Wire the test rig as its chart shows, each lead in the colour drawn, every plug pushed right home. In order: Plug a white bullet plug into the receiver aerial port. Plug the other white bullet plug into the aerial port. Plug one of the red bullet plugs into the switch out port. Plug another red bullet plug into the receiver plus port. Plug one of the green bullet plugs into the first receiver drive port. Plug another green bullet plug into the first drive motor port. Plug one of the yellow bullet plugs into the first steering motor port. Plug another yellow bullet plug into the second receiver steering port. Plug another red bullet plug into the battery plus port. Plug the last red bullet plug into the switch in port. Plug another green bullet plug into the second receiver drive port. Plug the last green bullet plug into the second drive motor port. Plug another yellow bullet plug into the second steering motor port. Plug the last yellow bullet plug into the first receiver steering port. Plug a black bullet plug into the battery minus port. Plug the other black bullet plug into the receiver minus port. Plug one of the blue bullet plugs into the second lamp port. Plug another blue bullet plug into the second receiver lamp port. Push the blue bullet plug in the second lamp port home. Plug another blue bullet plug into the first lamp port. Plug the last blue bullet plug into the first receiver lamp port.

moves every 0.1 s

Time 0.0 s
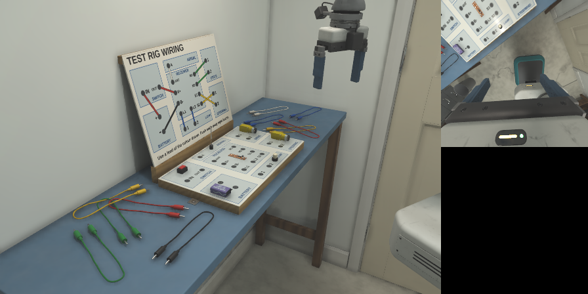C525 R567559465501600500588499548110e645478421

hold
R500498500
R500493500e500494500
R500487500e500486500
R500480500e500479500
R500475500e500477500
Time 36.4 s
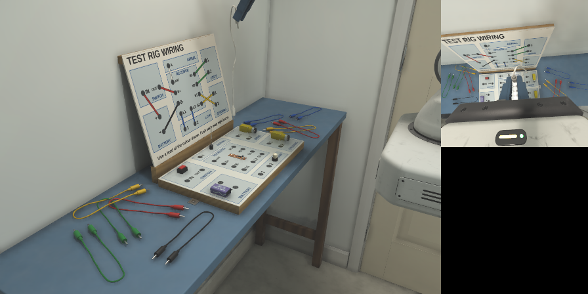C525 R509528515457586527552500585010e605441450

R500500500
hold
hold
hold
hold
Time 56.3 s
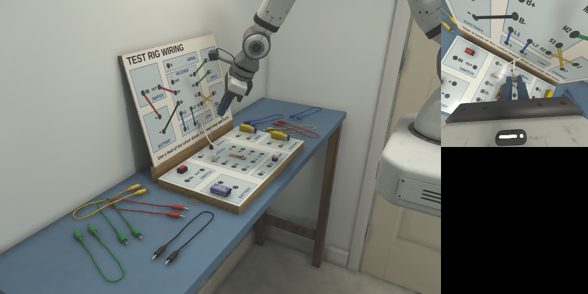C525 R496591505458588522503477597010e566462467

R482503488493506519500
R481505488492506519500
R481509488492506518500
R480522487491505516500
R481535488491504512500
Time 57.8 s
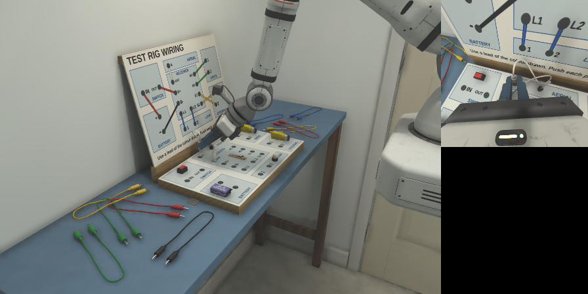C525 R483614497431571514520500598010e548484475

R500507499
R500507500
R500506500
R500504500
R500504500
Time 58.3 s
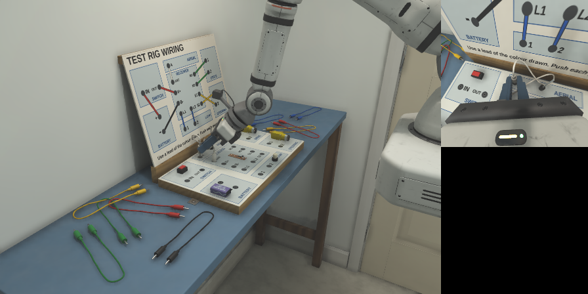C525 R483617496431571514520500598010e547486476

R500504500
R500503500
hold
hold
R500503500
R500504500
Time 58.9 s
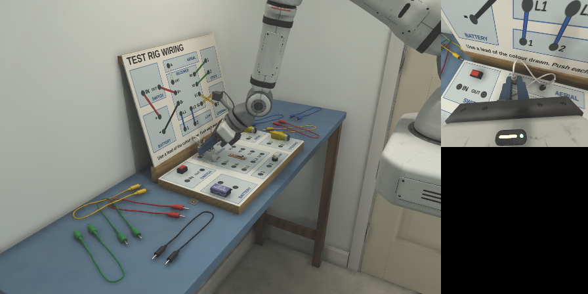C525 R482618496431570514520500598010e546487476

hold
hold
R500502500
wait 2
R500503500
R500506500
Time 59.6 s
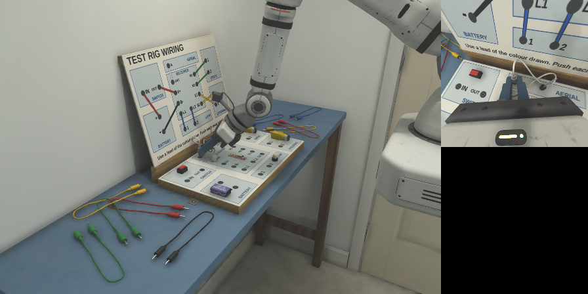C525 R482619496431570514520500598010e546488476

R500509500
R500511500
R501510500
hold
R501502500
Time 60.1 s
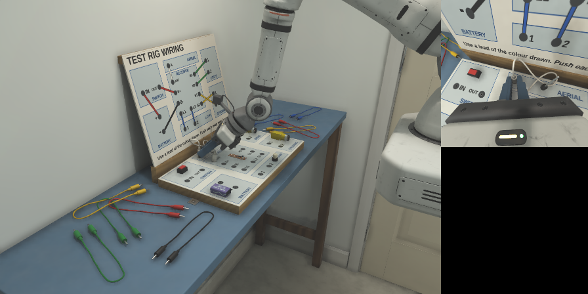C525 R482621497430570514520500598010e545490477

R501499500
R501498499
hold
hold
R501498500500500501515
R501498500500500501512
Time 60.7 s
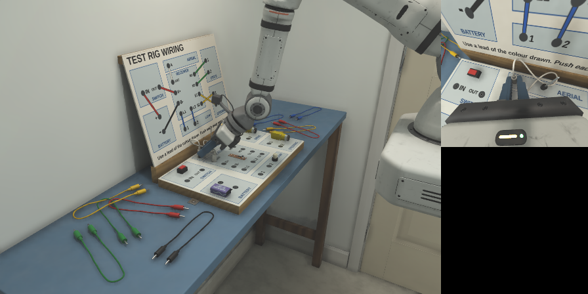C525 R482621497431571514520500598010e545489476

hold
hold
R501500499
hold
R505495498
R512487497
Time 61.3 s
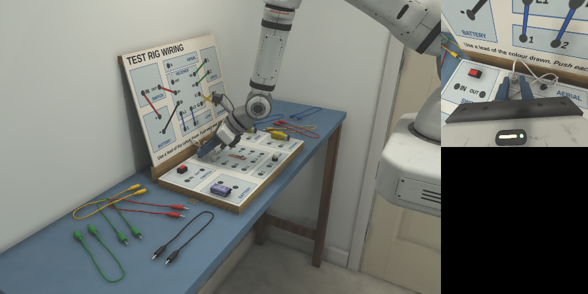C525 R483620496431570514520500598022e546489476

R521475496
R530462495
R531452496500502501500
R525446499500507502500
R516453504499511502500
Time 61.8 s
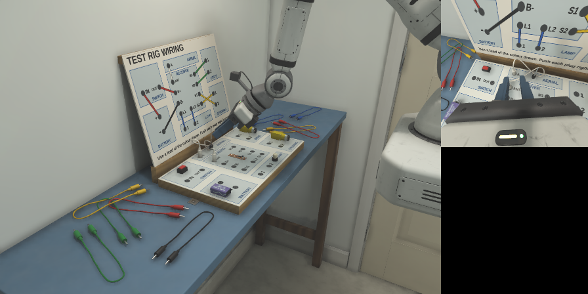C525 R495601495430570517524500597022e558471472

R511469507498512502500
R509482510498511501500
R508488512498511500500
R510489513497513500500
R513490516495517500500
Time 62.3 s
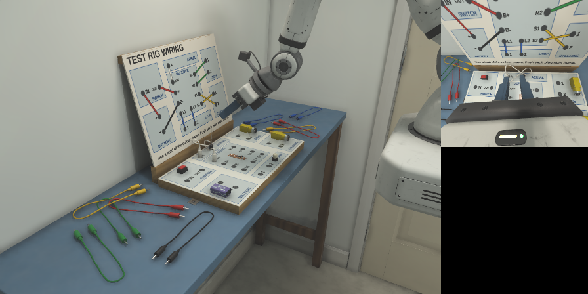C525 R500590499434569529543504590022e566462467

R515493518494519500500
R514494518493520500500
R514497517493520500500
R513497517492520501500
R514498517492520501500
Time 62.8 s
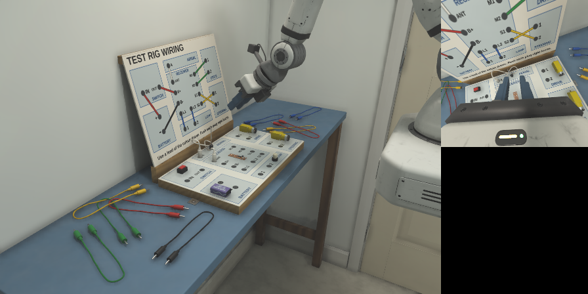C525 R507588508445573540570514570022e570459467

R514499517492519501500
R514499516492519501500
R513499516492519502500
R512499516492519503500
R513500515492519503500
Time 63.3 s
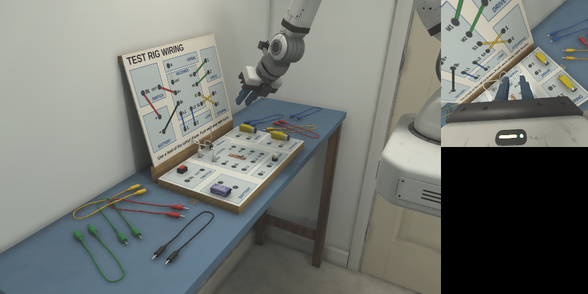C525 R514587516457578546588525540022e573457468

R513500515492519503500
R513500515491519504500
R512500515491518504500
R512500515491518505500
R512500514492518505500
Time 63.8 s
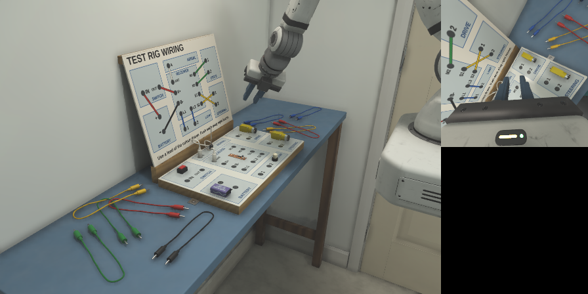C525 R520587523466582546593535506022e576457471

R512500514492519505500
R512500514492518505500
R512500514492518506500
R512500514492518506500
R512500514492518507500
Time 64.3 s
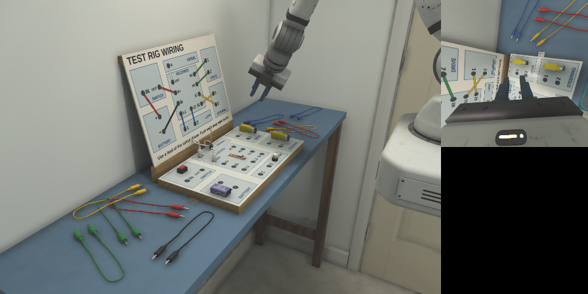C525 R526587530473585544586542471022e578457474

R511500513491518507500
R511500513492518507500
R511500513492517507500
R512500513492517507500
R511500514492517508500
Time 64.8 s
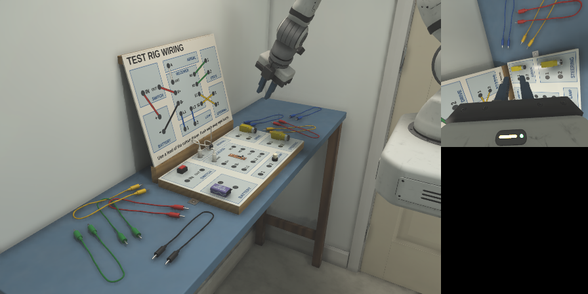C525 R532587537474588540566546441022e582457478

R511500514493518508500
R511500513493518508500
R511500513493517509500
R510499512493515508500
R508500510495513507500
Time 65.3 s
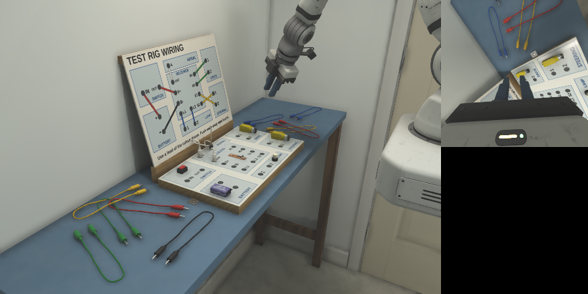C525 R538588543472589537539545420022e586457482

R506500508496511505500
R506500508496510505500
R508500510495512506500
R510500512494515508500
R511501513493517509500
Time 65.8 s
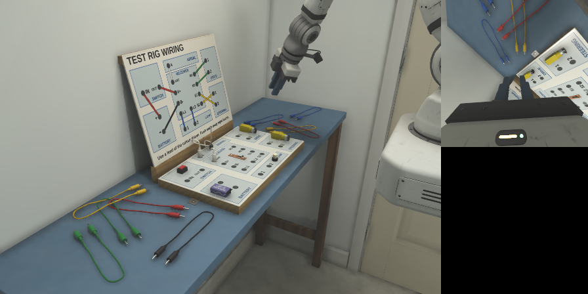C525 R541588548470589536515541410022e588458485

R510503513493517510500
R511504513493517509500
R511505513494517509500
R511505513494517509500
R510507513494518510500
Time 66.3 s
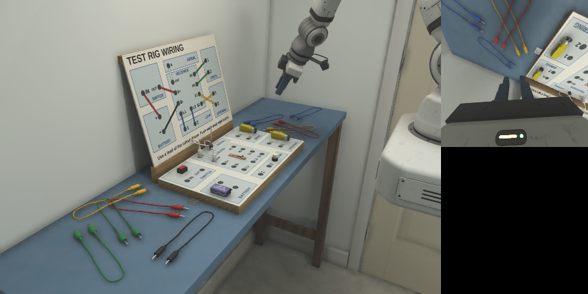C525 R547590554466587535482530406022e592460491

R510508513494518510500
R510510513494518510500
R510511513495517509500
R510514512495517509500
R508514510495515508500
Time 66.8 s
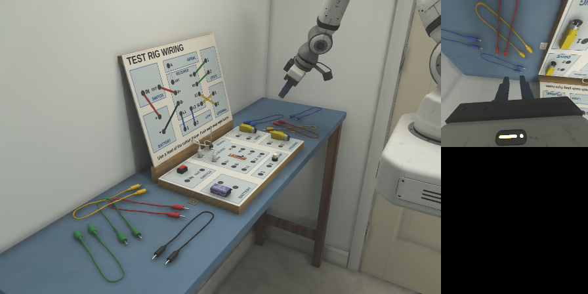C525 R552595561463585537450516415022e593464498

R507514509496512506500
R506513508497510504500
R506514507497510504500
R508521509496511504500
R510529511495511504500
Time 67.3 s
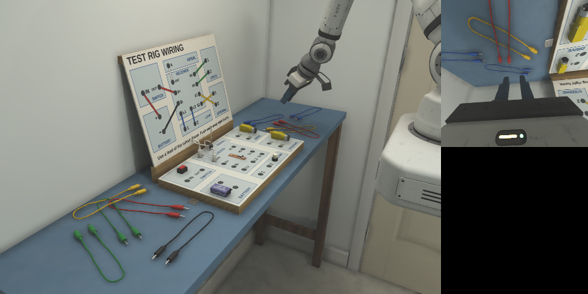C525 R555603565463584539433505426022e593470504

R509529510496509503500
R506521507497505501500
R503510504499502500500
hold
hold
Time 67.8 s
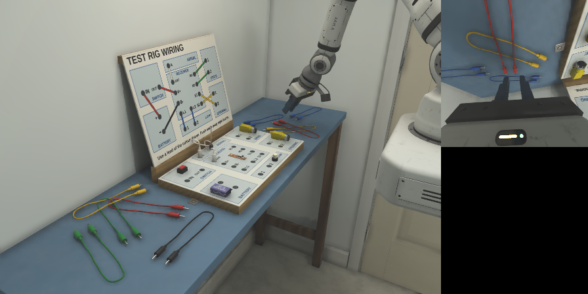C525 R558613568464585538427500432022e593477511

hold
hold
hold
R497503503502500502500
R494506506504500504500
R491510508507500508500
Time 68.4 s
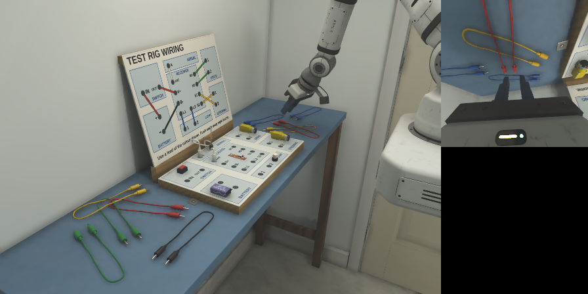C525 R556614569461582541427500432022e592479512

R490511510511499511500
R491513510513499512500
R491514510513500512500
R491516510511500510500
R492519509508500507500
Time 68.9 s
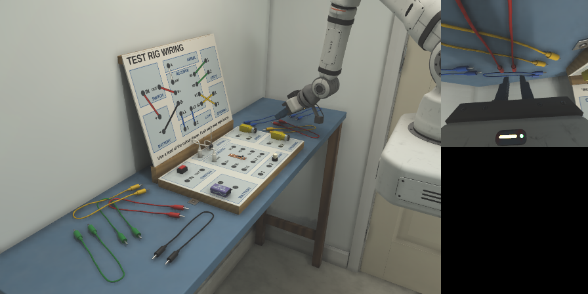C525 R552621575447564556428500431022e591492520

R494518506
R496515503
R498510502
R500509500
hold
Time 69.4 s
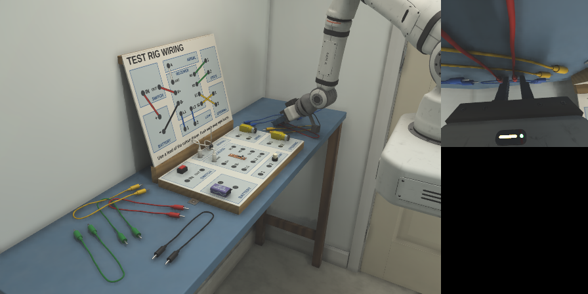C525 R550628576446562557428500431022e589500523

hold
hold
R500501500500500501478
hold
R500501500500500500500
hold
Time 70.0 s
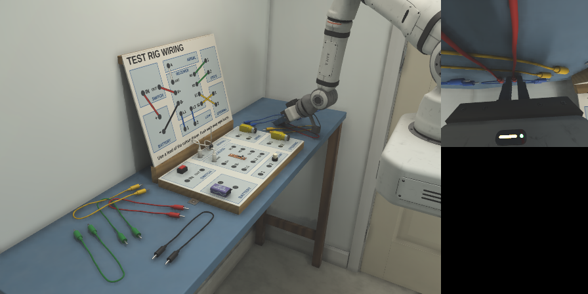C525 R551628576446561557427500431011e589501524

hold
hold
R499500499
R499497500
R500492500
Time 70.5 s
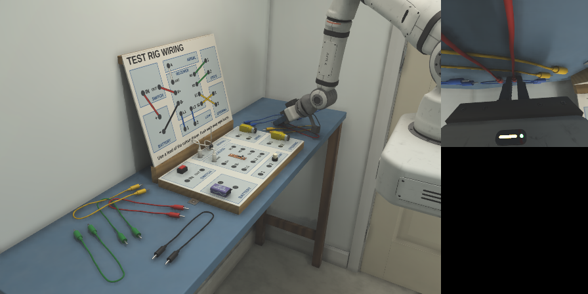C525 R550627576446562557428500431010e589500523

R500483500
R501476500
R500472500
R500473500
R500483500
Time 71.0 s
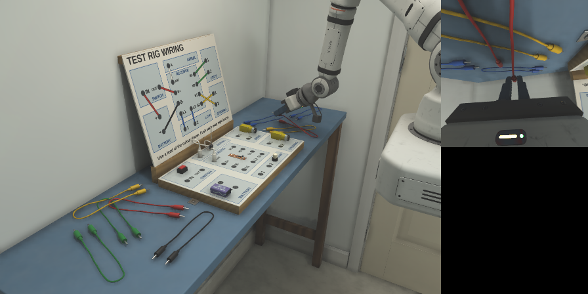C525 R550616576446562557428500431011e591491519

R500493500
hold
hold
hold
hold
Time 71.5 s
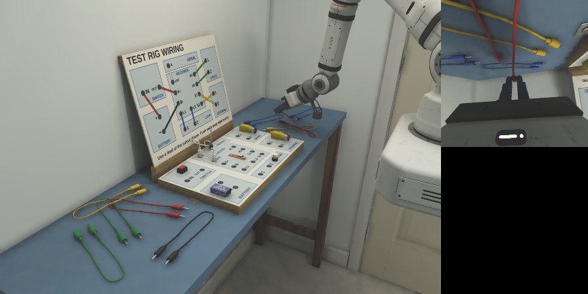C525 R550615576446562557428500431010e591489518

hold
R502488501501500500500
R504475501502500501500
R507457502504500501500
R509447502506500501500
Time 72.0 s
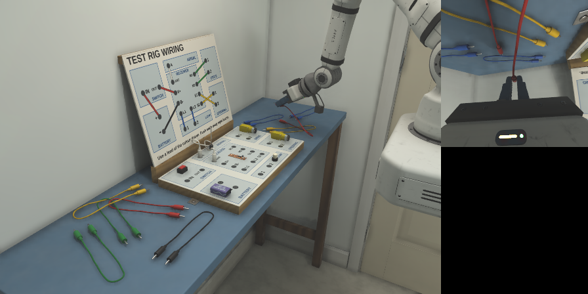C525 R552606576445560559428501431010e594482515

R509440502507500501500
R510440501507499501500
R510440500507499500500
R511441498508498499500
R511441496509497498500
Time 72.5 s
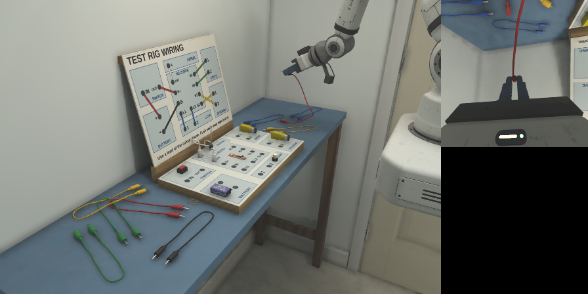C525 R557576576444552565429510431010e602462499

R510441494509496498500
R509441491509495497500
R508442486510495496500
R507444480510494494500
R504447475510492493500
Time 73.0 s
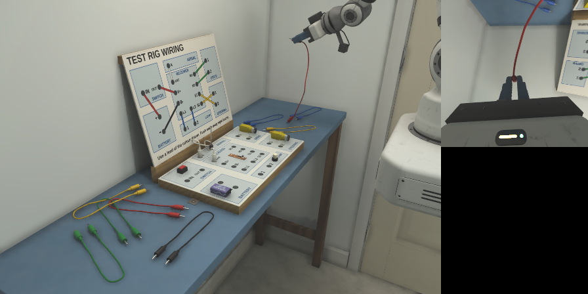C525 R561547570442545568436526428010e611447476

R499451468510490492500
R495456461510489491500
R489464454510488490500
R485471450509487490500
R480479448508485490500
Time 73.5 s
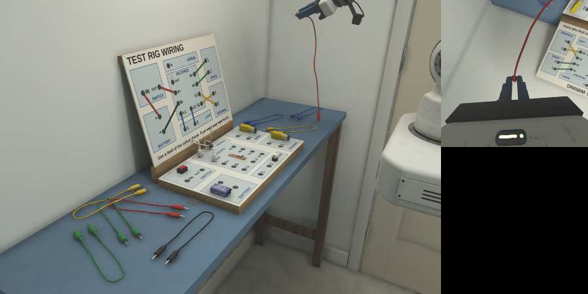C525 R558527550437543564456548424010e619439448

R477484448508484490500
R475489449508483490500
R474493450508483490500
R474496452508482490500
R473498453507482490500
